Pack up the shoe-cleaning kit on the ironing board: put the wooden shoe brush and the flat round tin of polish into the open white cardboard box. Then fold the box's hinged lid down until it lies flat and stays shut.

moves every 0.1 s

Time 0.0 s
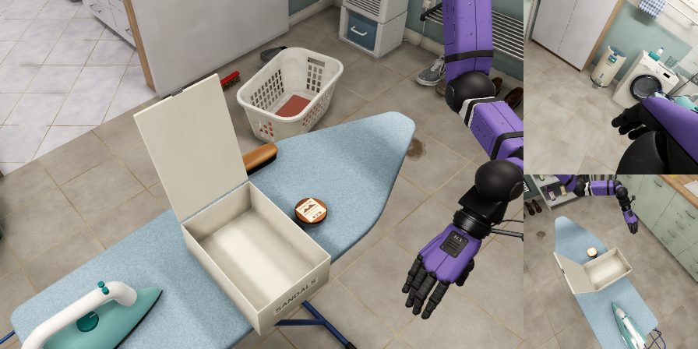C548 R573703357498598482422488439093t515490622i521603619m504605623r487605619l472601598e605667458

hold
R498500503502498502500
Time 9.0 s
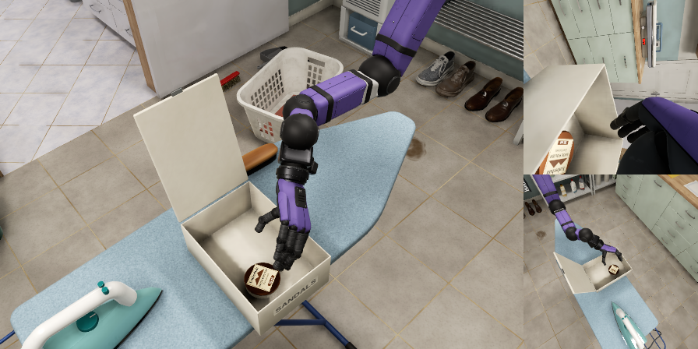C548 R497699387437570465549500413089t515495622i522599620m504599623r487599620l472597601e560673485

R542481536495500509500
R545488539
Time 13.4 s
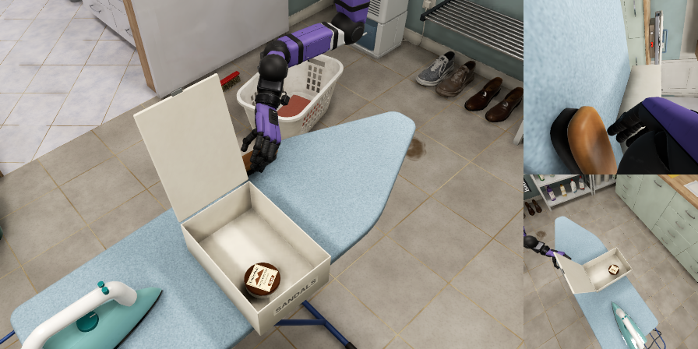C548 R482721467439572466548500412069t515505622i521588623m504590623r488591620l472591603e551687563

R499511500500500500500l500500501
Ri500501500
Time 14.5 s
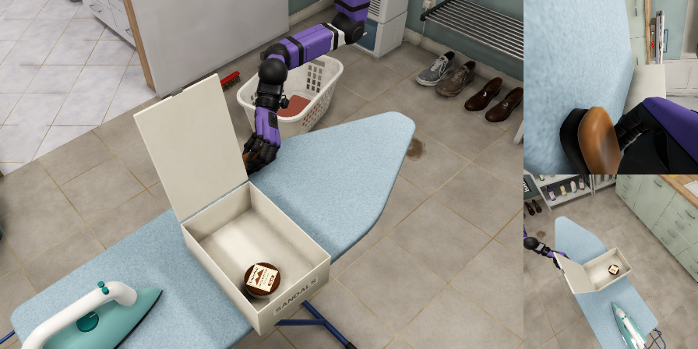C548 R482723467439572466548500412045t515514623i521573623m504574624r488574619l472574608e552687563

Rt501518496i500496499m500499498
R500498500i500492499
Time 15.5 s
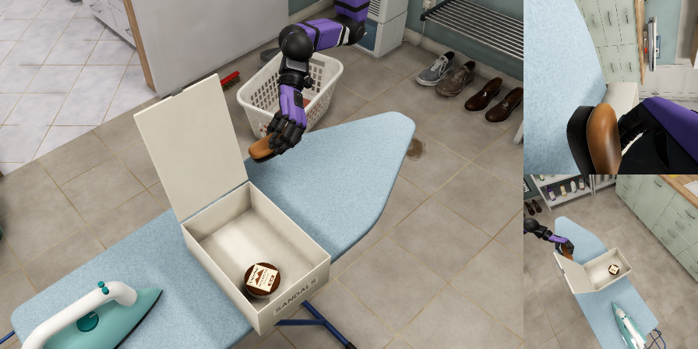C548 R500699457440572466550500413039t516518621i521571623m503573623r488566620l473568608e551687561

R527484447
R518485444500500500500t500519496m501492498
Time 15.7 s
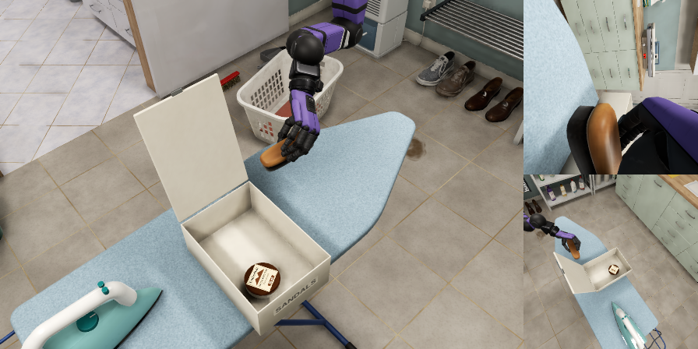C548 R506696447441572464552500414039t516518621i521571623m503573623r488566620l473568608e548686555

R503485442500504501500
R488485444499508501500
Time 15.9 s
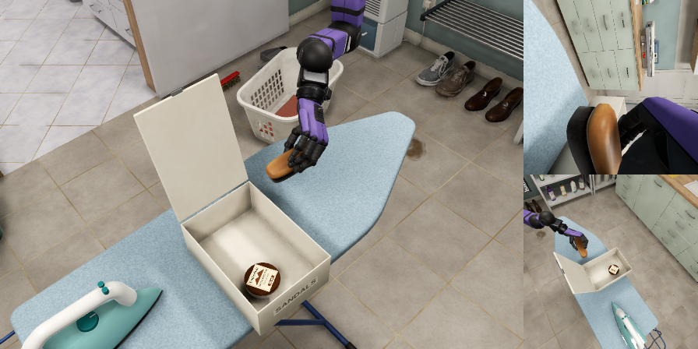C548 R508693435440572466550501413039t516518621i521571623m504573623r488566620l473568608e547685547

R473486448499513500500
R462487454500517500500
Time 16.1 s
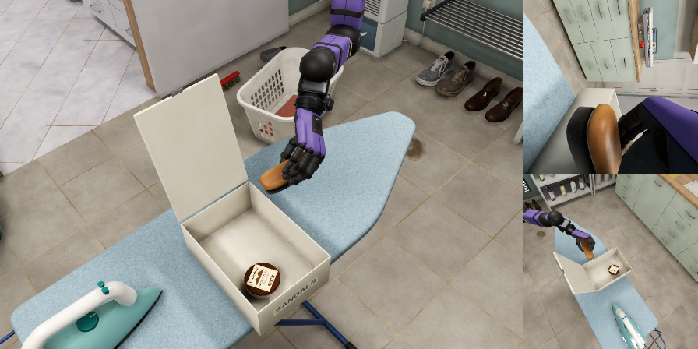C548 R504690424438572470543500410039t516518621i521571623m504573623r488566620l473568608e545682536

R454488458500520501500
R450490461500521501500
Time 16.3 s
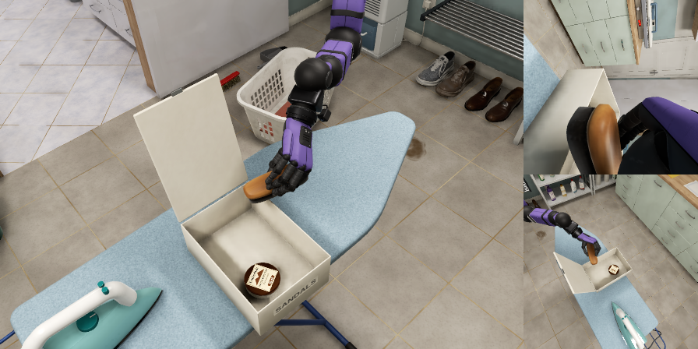C548 R496688415435573479530500405039t515518621i521570623m504573623r488566620l473568608e544677525

R448494463500522501500
R449499465500521501500
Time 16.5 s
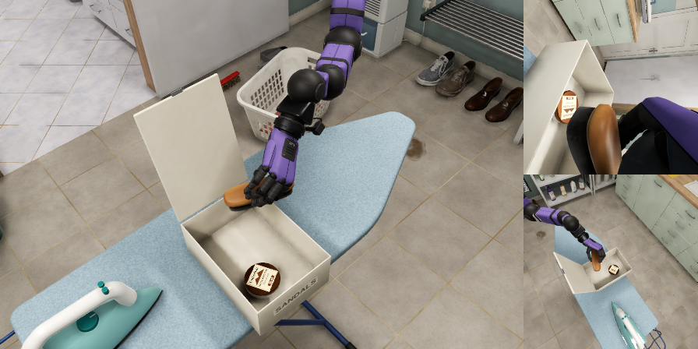C548 R488687409433573487520500402039t515518621i521570623m504573623r488566620l473568608e541669513

R463510475500516501500
R477520486500511501500
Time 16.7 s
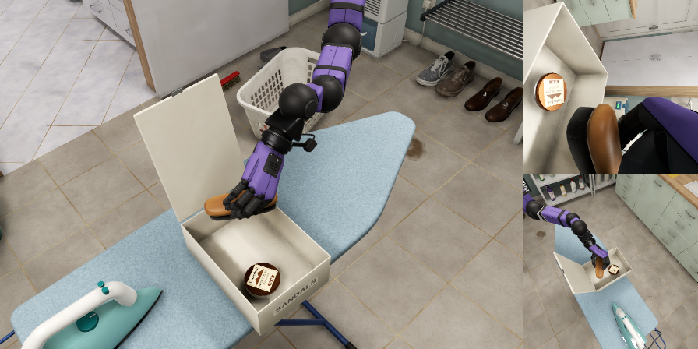C548 R478688401431573498504500400039t515518621i521570623m504573623r488566620l473568608e539662504

R490519496
hold
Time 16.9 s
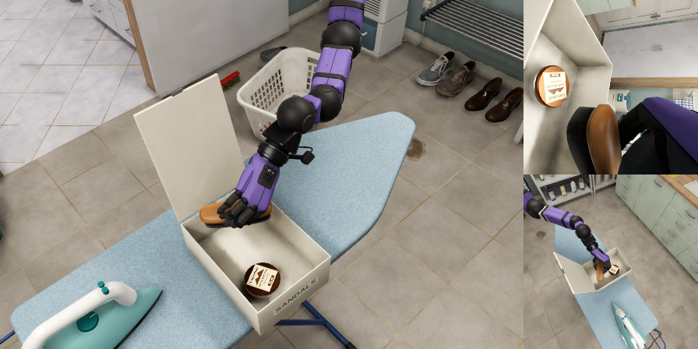C548 R476692400431572501499500400039t515518621i521570623m504573623r488566620l473568608e539659501

R497501501
hold
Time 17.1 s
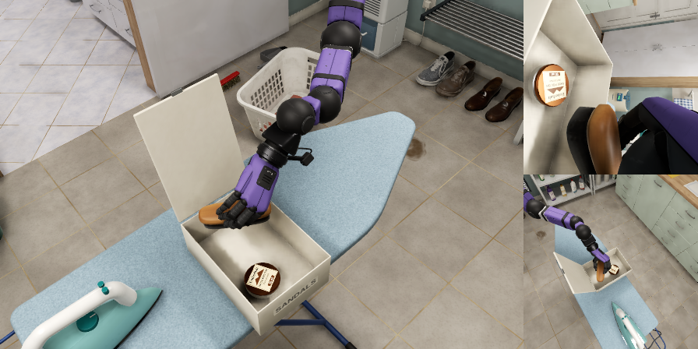C548 R476692400431572501499500400039t515518621i521570623m504573623r488566620l473568608e539659502

R498502500500501500500
R497513500499505498500
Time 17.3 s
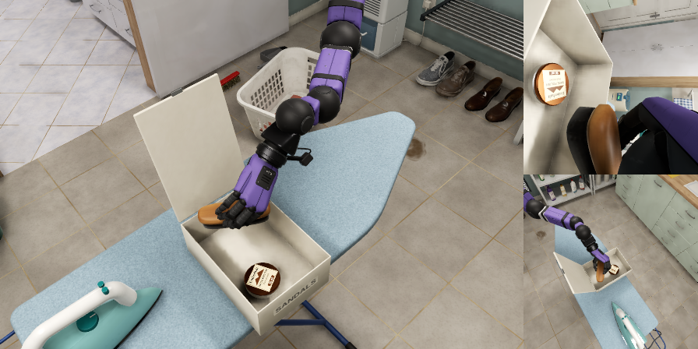C548 R475693400431572501498500400039t515518621i521570623m504573623r488566620l473568608e539659501

R495527501499510494500
R495542502499508491500
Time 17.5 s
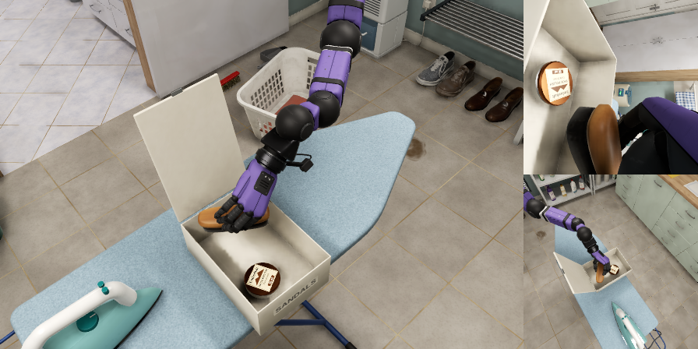C548 R474696400432574503494500400039t515518621i521570623m504573623r488566620l473568608e538658500

R496547500499504490500
R498547501499501490500
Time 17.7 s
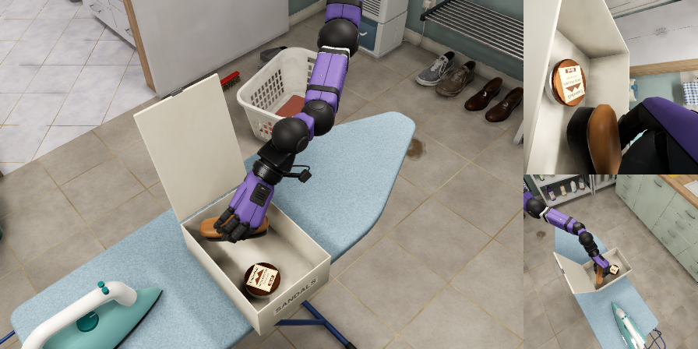C548 R474708400439579507489500401039t515518621i521570623m504573623r488566620l473568608e536656499

R499538500498500491500
R499529500498500493500
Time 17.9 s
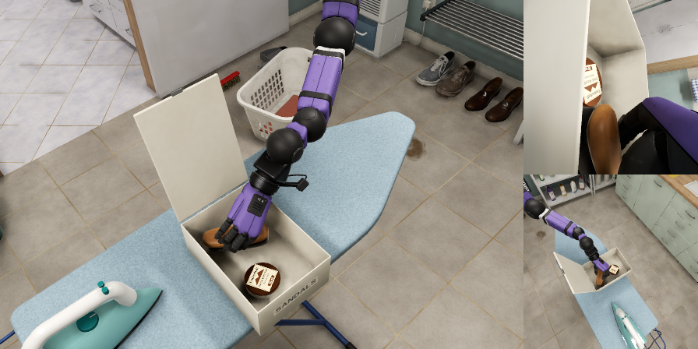C548 R474716400444583507488500401039t515518621i521570623m504573623r488566620l473568608e534655498

R499522501499500495500
R500510499
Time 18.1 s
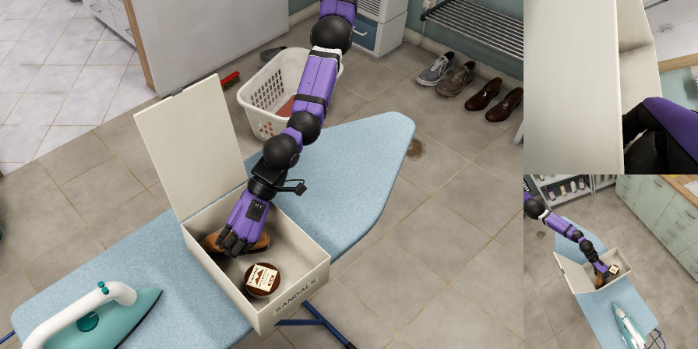C548 R473720400447585506488500401039t515518622i521571623m504573623r487565619l473568608e532653497

hold
hold
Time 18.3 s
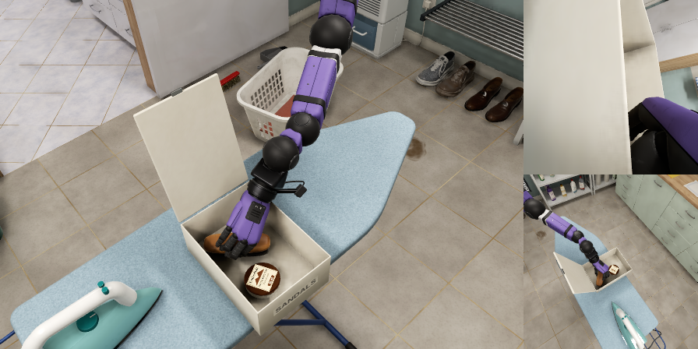C548 R474721399447585506488499401039t515517622i521571623m504573623r487565619l473568608e532653497

hold
hold
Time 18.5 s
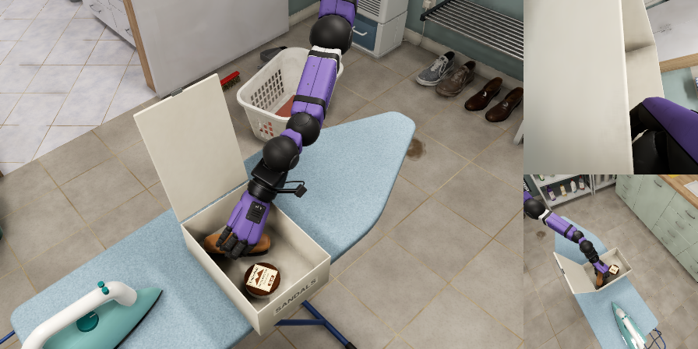C548 R474721399447585506488499401039t515517622i521571623m504573623r487565619l473568608e532653497

R499504502t500515497i500491499m500495499
R499505502t500505500i500497500m500498500
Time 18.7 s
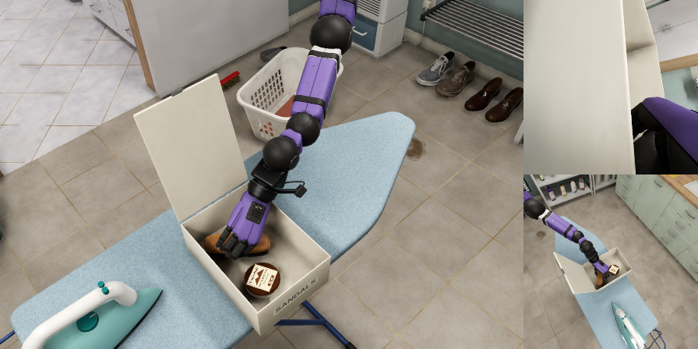C548 R474721399447585506488499401040t515517622i521571623m504573623r487565619l473568608e532653497

R499504503t500499500i500501500m500501500r500501500l500501500
R499503503t500498500i500502500m500502500r500503500l500503500
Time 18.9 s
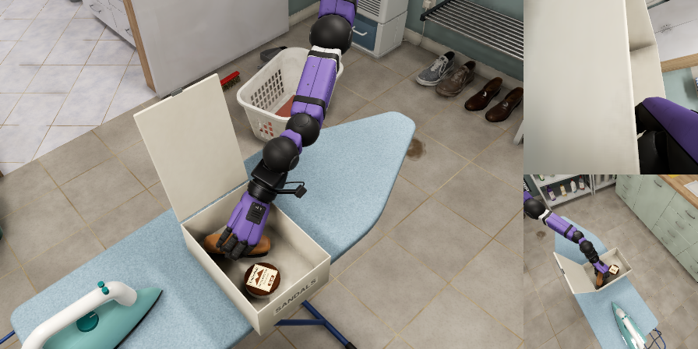C548 R474721400448585506488499401043t515515622i521572623m504573623r487566619l473568608e532652497

R499501503t500498500i500503500m500504500r500504500l500504500
R500500502500500499500t500497500i500504500m500504500r500505500l500504500
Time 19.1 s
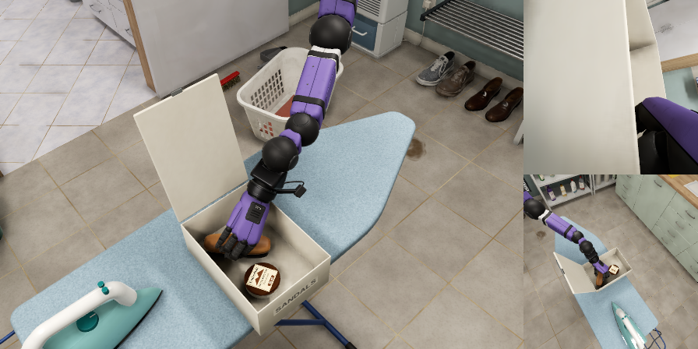C548 R473721400448585506488500401045t516514622i521574623m504575623r487568619l473570608e532653497

Rt500489500i500513500m500513500r500516501l501513498
R500496500t499487500i500515500m500514500r500523500l500518496
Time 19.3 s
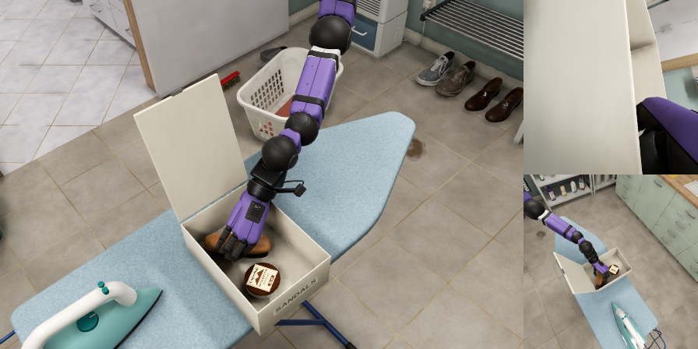C548 R474722400448585506488499401060t516507622i521582623m504583623r487578620l473578607e532653498

R500486500499500501500t499494500r500516500
R500474500498500502500r500508499l499509498
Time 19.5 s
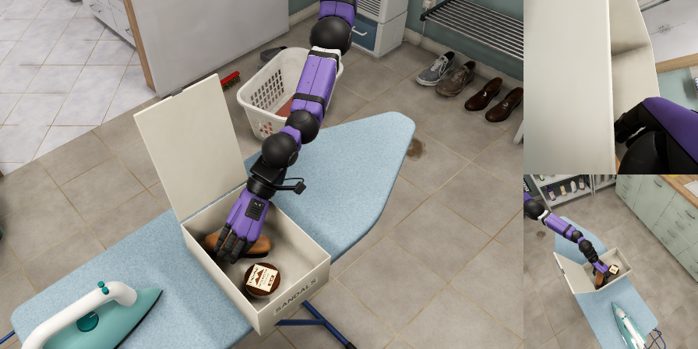C548 R473718400448585505488498401071t515503622i521589623m504590623r487589620l473588604e532655499

R501457500498500503500t500502500
R500444500498500503500
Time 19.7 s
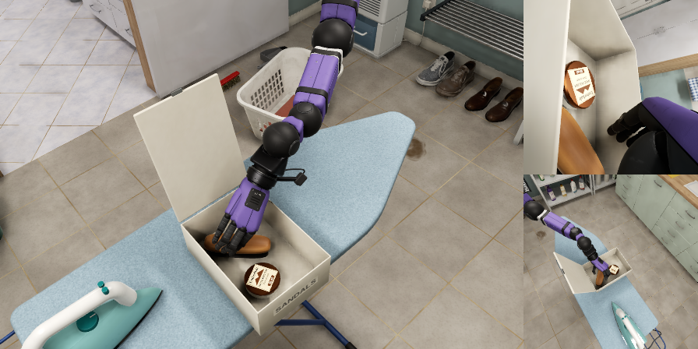C548 R473708400446584503489496401071t515504622i521590623m504590623r487590619l472591604e534657501

R502437504496500503500
R503437510493499504500
